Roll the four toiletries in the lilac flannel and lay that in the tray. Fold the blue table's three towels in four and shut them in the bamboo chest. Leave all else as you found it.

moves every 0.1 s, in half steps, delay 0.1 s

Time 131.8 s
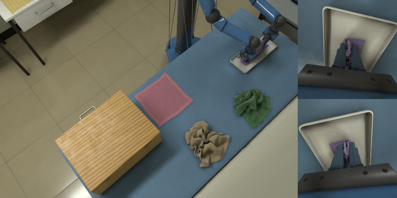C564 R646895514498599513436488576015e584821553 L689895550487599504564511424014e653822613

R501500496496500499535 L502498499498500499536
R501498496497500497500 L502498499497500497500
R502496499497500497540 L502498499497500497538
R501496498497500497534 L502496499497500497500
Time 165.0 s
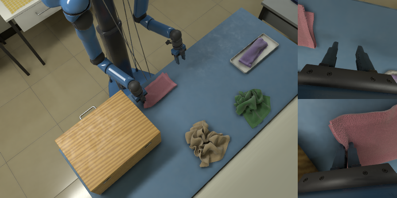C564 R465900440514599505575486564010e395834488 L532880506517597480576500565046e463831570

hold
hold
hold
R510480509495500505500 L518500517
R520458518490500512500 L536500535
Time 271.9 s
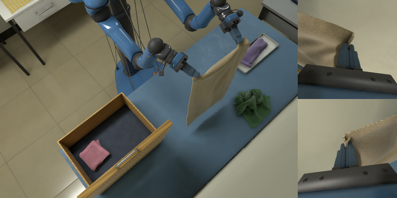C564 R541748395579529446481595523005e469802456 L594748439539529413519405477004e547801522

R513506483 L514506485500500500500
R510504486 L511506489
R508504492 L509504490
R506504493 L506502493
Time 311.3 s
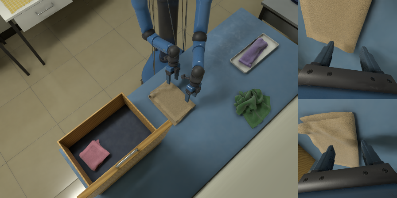C564 R516883468496591459573531561066e476859553 L544883433486594470573531561066e564845529

R495544495502500501496 L495546495500500500496
R493554494 L493556494
R493550494502500501500 L493552494501500498500
R495538496 L497540497
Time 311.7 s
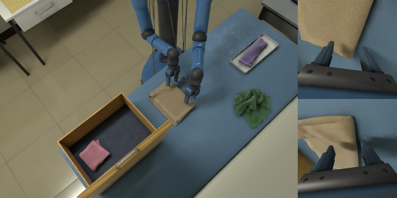C564 R515891467495591459573531561066e475859554 L544891433486594470573530561066e563845529

R498526499 L498524499
L500512500
R501502502
hold
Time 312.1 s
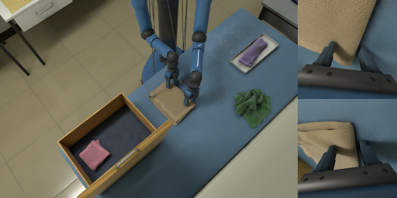C564 R515897466495592460573530561062e474859555 L543897432487595470573530561062e563845528

hold
hold
hold
R500504500500500500495 L500504500499500502495
R499504498499500502490 L498504499497500503490
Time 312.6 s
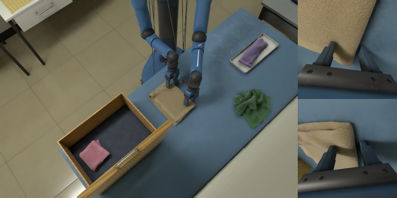C564 R515897466495591460573530561061e474860555 L543897432487595470573530561062e563845528

R497504497496500505500 L497504497495500505500
R495504495494500507484 L495504495494500507491
R493502494494500507500 L495504495493500509500
R493502494494500507492 L495502495493500509490
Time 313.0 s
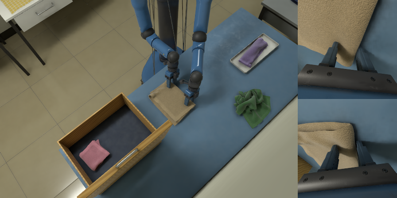C564 R514897466493590458572534561046e474860556 L543898432484593468572534561046e564846529

R494502492493500509500 L493504494494500507500
R494500492493500509495 L494502492494500507497
R496502493494500507500 L493502494493500509500
R495500495494500507494 L493502494492500508492
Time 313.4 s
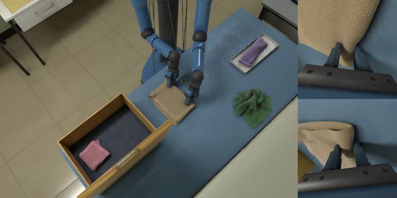C564 R513897465488588454570540559034e475860556 L542898431479591464570540559035e564847531

R495500495494500507500 L493502494492500506500
R495500495494500507494 L495500495494500507494
R495500495492500508500 L495500495494500507500
R495498496493500509490 L495500495494500507490
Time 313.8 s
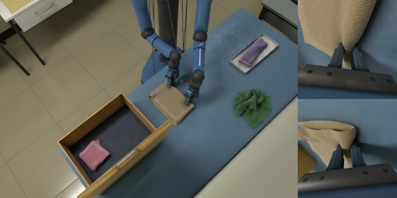C564 R512897464484585450568546557022e475860557 L540898430474588460568547557024e565848533

R495498496494500507490 L497500497494500507490
R495500496495500505492 L497502497494500507491
R495502496496500505492 L497502497496500505491
R495502496497502503493 L497506497499500504493
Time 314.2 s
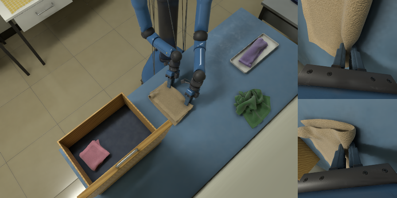C564 R511897463480582446565553555014e475860557 L539897429469584455565553554015e566849535

R497502497499502502493 L499506498499500502493
R498504499499500502494 L501506498500500500493
hold
hold
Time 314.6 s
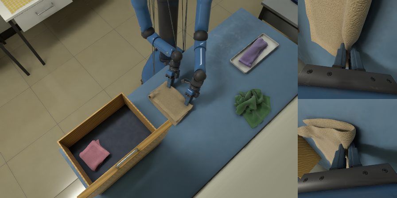C564 R511896463478580445564555553013e475860557 L539896429467582454564555554013e566849535

hold
hold
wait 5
R495474496 L497478497
R490444491502500501500 L495446495
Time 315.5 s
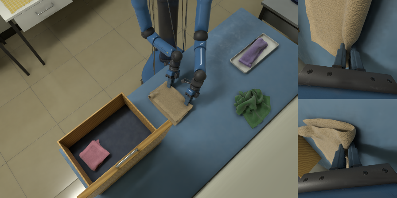C564 R511896463478580445564555554013e475860558 L539896429467583454564555554013e566849535

R487430488502496501500 L494428492501496498500
R485428487500494500500 L495426495501492498500
R485428486500492500500 L496426499500492500500
R485428486500490500500 L499428502500490500500
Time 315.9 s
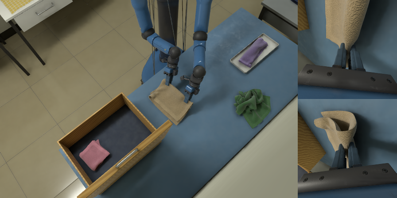C564 R508881460480581444562554556012e476859555 L538881428470583453563554556013e565848533

R488432484498482501500 L505432505499482502500
R488436482497474503500 L510434509499474504500
R489438480497470503500 L513438514498472506500
R491438481495470503500 L516438519498470506500
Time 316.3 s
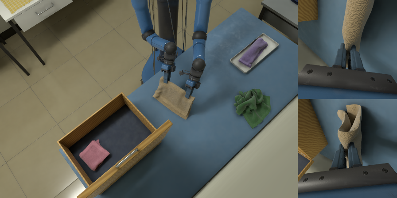C564 R505866457488580441552556565012e476859551 L539866429475582449552556564013e564848533

R493440481495470503500 L519442522498470506500
R495442482495470503500 L518444524498470506500
R498448483495468503500 L518450526497468503500
R503452482496466501500 L517452528497468503500
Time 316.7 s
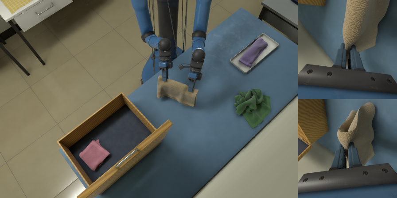C564 R504853453501577437535559573012e476857547 L543853434484580442535559573012e564849534

R505454481496464501500 L516454531497466503500
R507456481496464501500 L518456534495464503500
R509458482494466500500 L516458533495466503500
R509456482494466500500 L518458534497466503500
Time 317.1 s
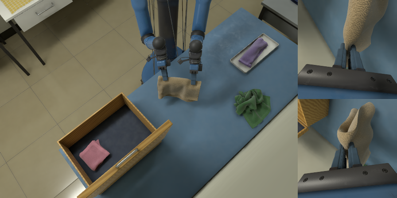C564 R505843448517576437514562577012e475855540 L547843441498578437514562577012e562850537

R507456483496464501500 L518458534497466503500
R507460483496466501500 L516460531498468501500
R505476491498480499500 L509476521498480501500
hold
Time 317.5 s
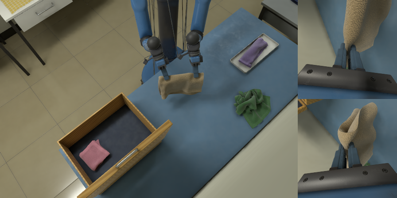C564 R507835445532573440494565576012e474852532 L550835448511576436495564576012e559849537

L502500501500498500500
hold
hold
hold
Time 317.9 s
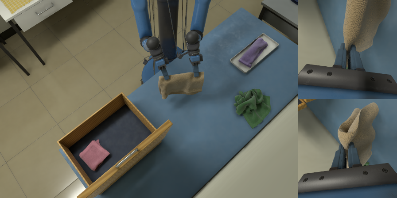C564 R507834445533573441494564576012e474851531 L551835448512576437494564576012e558849537

hold
hold
hold
hold
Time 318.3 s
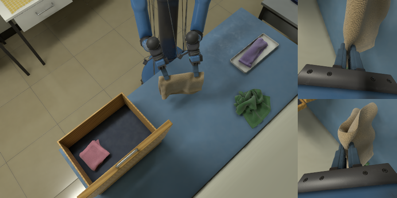C564 R507834445533573441494564576012e474851531 L551835448512576437494564576012e558849537

hold
hold
hold
R498494499 L499496502
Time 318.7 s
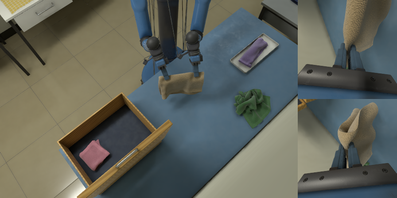C564 R507834445533574441494564576012e474851531 L551835448512576437494564576012e558849537

R500484500e500486500 L499484502e500486500
R500470500e499470502 L500470500e500470500
R499458502e500460500 L500456500e501458498
R499448502e502456494 L501448502e498454493
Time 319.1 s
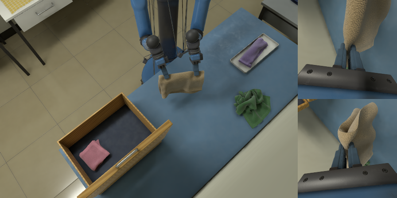C564 R507830444533574441494564576012e474848530 L551830448512576437494564576012e558846536

R499448502e502456494 L501450502e500456494
R500456500e501458498 L500458500e501458498
R500460500e500460500 L500458500e500458500
R500460500e499460502 L499460502e500460500
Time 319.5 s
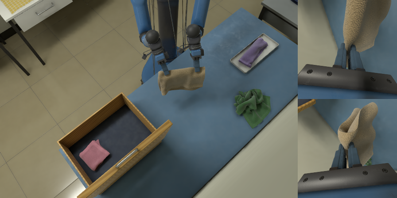C564 R507819445533574441494564576012e474838529 L551820448512576437494564576012e558836535

R499460502e499460502 L499460502e500460500
R499460502e499460502 L499460502e500460500
R500460500e499460502 L500460500e500460500
R500462500e499460502 L500462500e501460502
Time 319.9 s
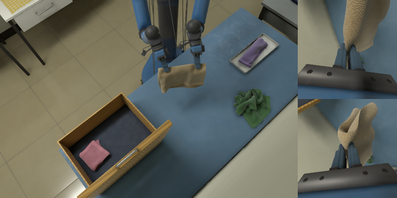C564 R507810445533574441494564576012e474829529 L551811448512576437494564576012e558828536

R500472500e497464510 L502472501e502464509
R500486500 L501486502
L499496502
hold
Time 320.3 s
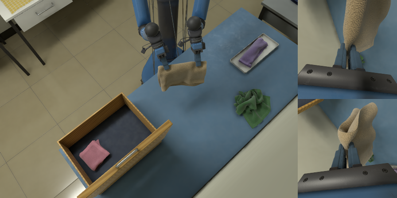C564 R507806445533574441494564576012e474822531 L551806448512576437494564576012e558821537

hold
hold
R499498502
hold
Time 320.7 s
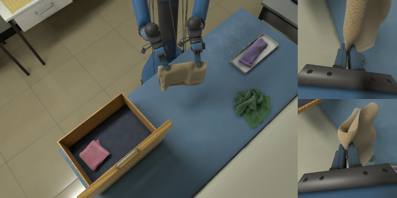C564 R507806444533574441494564576012e474823530 L551806448512576437494564576012e558821537

hold
hold
hold
hold
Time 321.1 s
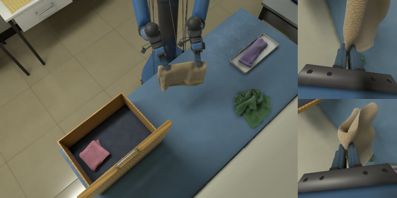C564 R507806445533573441494564576012e474823530 L551806448512576436494564576012e558821537

hold
hold
hold
hold
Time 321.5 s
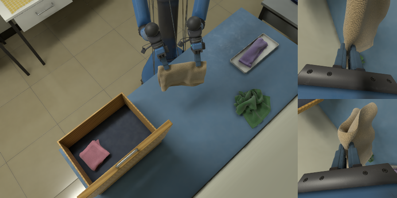C564 R507806445533574441494564576012e474823530 L551806448512576437494564576012e558821537

hold
hold
hold
hold
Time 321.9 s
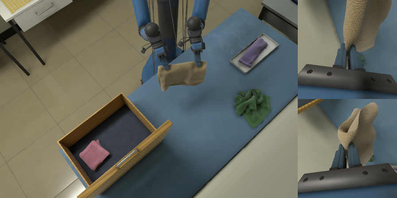C564 R507806445533574441494564576012e474823530 L551806448512576437494564576012e558821537

hold
B501496502
B502491504
B502485506
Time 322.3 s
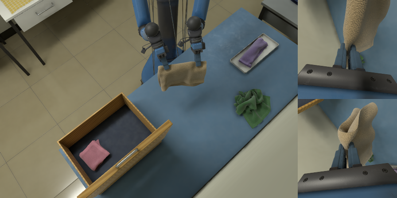C564 R507805444533574441493564576012e474823530 L551806448512576436493564576012e558821537

B503480508
L494498500500498500500 B504474510
B505470512
B506466514
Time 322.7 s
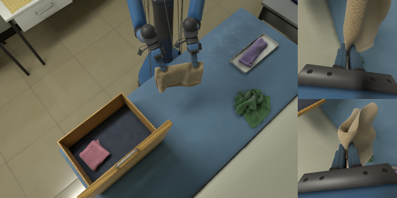C564 R501806442534574442491564576012e467823527 L545806447514576437491564576012e551821535

B506462516
L501500498 B507458518
B508454520
B509450521
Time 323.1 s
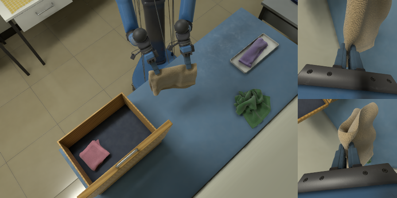C564 R492806437537574444487564575012e454823521 L536806444518576438487564575012e537821533

B509446522
B510443523
B511440525
B511438526
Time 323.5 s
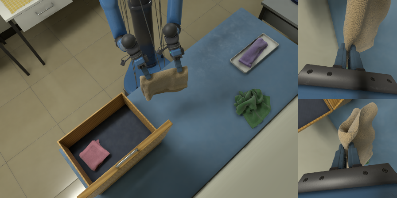C564 R479806429541573446482564574012e437823510 L522806439522576439482565574012e519821528

L500500500 B511436527
B512434528
B512432528
B512431528
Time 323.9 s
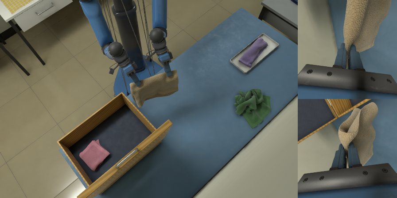C564 R466805419546573450476564573012e416823496 L507806432527576441476565572012e497821521

B512431529
B513431529
B513431529
B513431529
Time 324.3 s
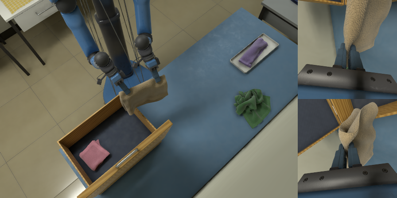C564 R451805406550573454470564570011e396823479 L492806424532576444470565570012e474821511

B512432529
B512433528
B511434527
B511437526
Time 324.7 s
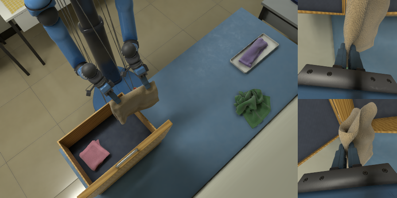C564 R439806393554573459464564567011e377823461 L478806414537576447463565567012e452821499

B511439525
B511442524
B509445523
B509448522
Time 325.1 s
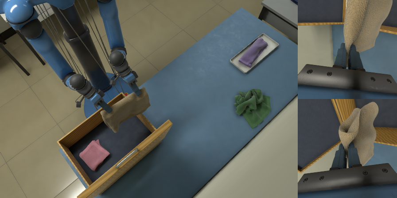C564 R428806380557573463459564564011e361823443 L466806404541576450459565564012e433821487

B508451520
B508455519
R499498502500500500495 B507460517
R502500501500500500495 B506464515
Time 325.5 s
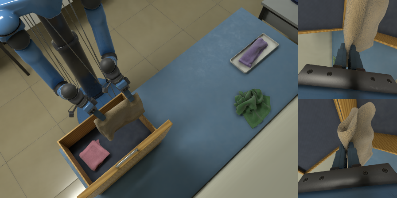C564 R421806370559573467455564562010e350823427 L457806396544576453455565561012e419821476

R504500501499500502495 B505468513
B504473512
R501498504498500499500 B503478509
R501498504 B503483507
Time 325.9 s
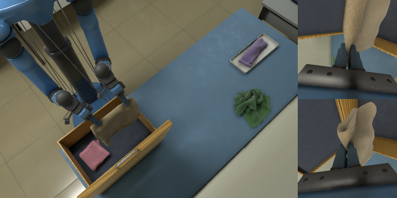C564 R417806362560574469452564560009e343822417 L452806390546576454452564560012e410821469

B502487505
B501493503
hold
hold
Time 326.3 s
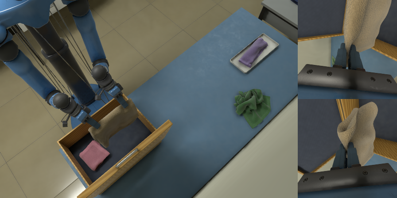C564 R415806360561573470452565559009e340823413 L450806388546576455452564559012e406821465

hold
hold
hold
hold
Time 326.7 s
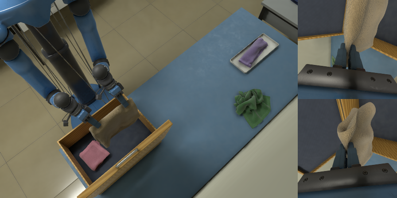C564 R416806361561573469452565559009e340823413 L450806389546576455451565559012e406821466

hold
hold
hold
hold
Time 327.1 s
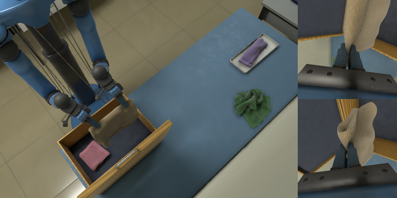C564 R416806360561573469452565559009e340823413 L450806388546576455451564559012e406821465

hold
hold
hold
hold
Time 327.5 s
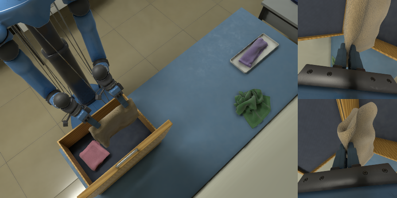C564 R416806360561573469452565559009e340823413 L450806388546576455451564559012e406821465

hold
hold
R524514467498500499500 L524514467498498499500
R548530432 L548528432497498497500
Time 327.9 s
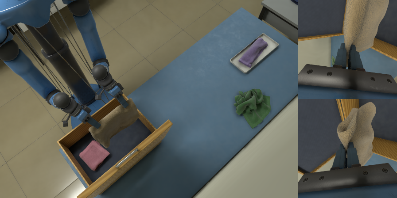C564 R417806360561573469452565559009e340823413 L451806388546576455451565559012e406821465

R555540420497498497500 L554538424
R552546425 L553544430496500499500
R541552441497500497500 L543552441
R533556457 L535558458
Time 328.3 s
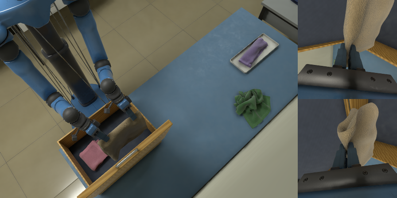C564 R428816343562572469452566558009e343819408 L462815371548575454452566558012e410817461

R525562470 L524562471
R521564477 L521562477
R516562480 L518564480
R513560483 L515560483
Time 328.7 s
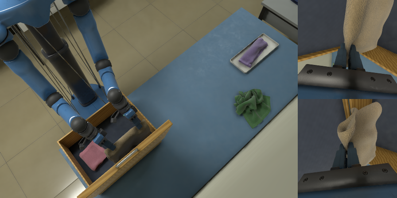C564 R433829337562572468453567557009e344818406 L467829365548575454452566558012e412816460

R513556485 L512556487
R510554488 L511552489
R507548491 L508550492
R506544493 L506546493
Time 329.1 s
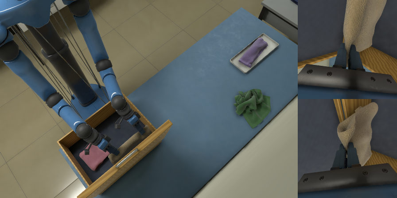C564 R436842333562571468453567557009e344819406 L470842361548575454452566558012e412817461

R504540495 L503540497
R501536498 L502534499
R495532503 L497532503
R491528510 L491528510
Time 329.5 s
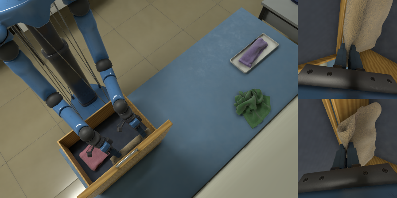C564 R437851332562571468453567557009e343819406 L471851360548575453452566558012e412817461

R484524519501500502500 L484526520
R478522527 L478522527501498502500
R472522534503500503500 L472522534503498503500
R469524537503500503500 L469522537503500503500
